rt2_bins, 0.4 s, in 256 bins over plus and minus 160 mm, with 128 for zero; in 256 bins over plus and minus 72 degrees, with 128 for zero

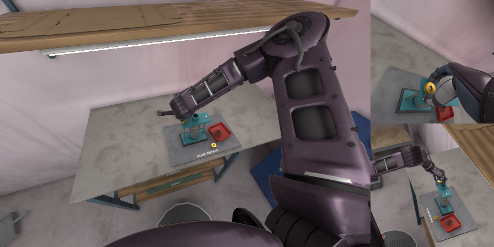R 490 -47 1090, 0 0 -100, 97 -26 0, 32, tips 13 17 104, 20 62 106, 5 61 106, -8 34 51, -18 34 46. Base. Head -7 52. Camera 126 -9 1525, 62 -8 -78, -12 -99 0

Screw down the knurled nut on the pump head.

0 128 127 128 128 128 206 155 128 128 128 128 128 128 128 128 128 128 128 131 128 129 130 128 128 128 128 128
